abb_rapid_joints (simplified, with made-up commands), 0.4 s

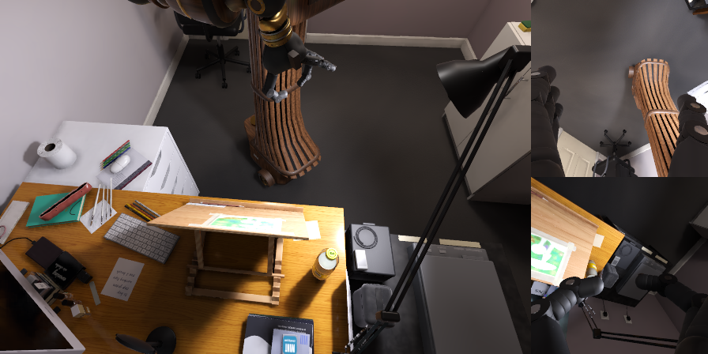R joints 9 94 114 -73 85 121, 448 -431 1298, 12 23 -96, 10 96 24, 31, tips 0 -25 129, 23 102 129, 0 24 130, -23 102 129. L joints -12 140 121 -49 56 -66, 436 370 1304, 0 0 -100, 0 -100 0, 126, tips 0 76 145, 23 -74 147, 0 -74 147, -23 -74 147. Torso joints 937. Camera 819 -799 1752, -42 31 -85, 63 78 -3
T_ROB_R: MoveAbsJ [9.4,93.7,113.9,-73.4,85.1,120.9], v10, fine, tool0;
T_ROB_R: g_MoveTo 31.3;
T_ROB_R: Set_thumb [0.0,-25.4,129.0];
T_ROB_R: Set_index [23.0,102.0,129.3];
T_ROB_R: Set_middle [0.0,23.6,130.5];
T_ROB_R: Set_ring [-23.0,102.0,129.3];
T_ROB_L: MoveAbsJ [-11.6,140.2,121.2,-49.3,55.8,-66.4], v10, fine, tool0;
T_ROB_L: g_MoveTo 126.1;
T_ROB_L: Set_thumb [0.0,75.8,144.9];
T_ROB_L: Set_index [23.0,-74.1,146.5];
T_ROB_L: Set_middle [0.0,-74.1,146.5];
T_ROB_L: Set_ring [-23.0,-74.1,146.5];
Set_torso [936.8];

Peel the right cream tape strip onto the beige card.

T_ROB_R: MoveAbsJ [-1.7,94.8,112.5,-74.3,68.8,121.7], v200, fine, tool0;
T_ROB_R: g_MoveTo 31.2;
T_ROB_R: Set_thumb [0.0,-25.1,128.6];
T_ROB_R: Set_index [23.0,102.1,128.9];
T_ROB_R: Set_middle [0.0,23.9,130.3];
T_ROB_R: Set_ring [-23.0,102.1,128.9];
T_ROB_L: MoveAbsJ [-11.5,140.3,121.1,-49.0,56.0,-66.5], v10, fine, tool0;
Set_torso [935.0];
